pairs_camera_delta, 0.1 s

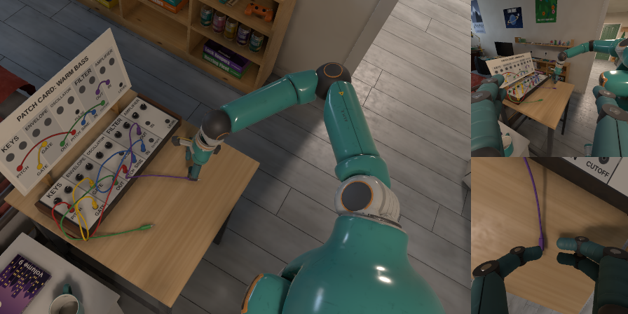R -129 23 1135, -36 43 83, 1 -89 46, 18, tips 0 -18 129, 12 17 130, -12 17 130. L -159 360 607, 4 -83 55, 98 13 13, 126, tips 0 75 145, 12 -74 147, -12 -74 147. Base. Camera 1071, 15 -48 -86

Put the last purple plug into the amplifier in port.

R: position x=+5 y=+18 z=+6 rotation rx=-1.6 ry=+9.8 rz=-4.6 grip=+1 thumb thumb_x=+0 thumb_y=+0 thumb_z=+0 index index_x=+0 index_y=+0 index_z=+0 middle middle_x=+0 middle_y=+0 middle_z=+0 | L: position x=+0 y=+0 z=+0 | base forward=+0 left=+0 turn_left=+0.0
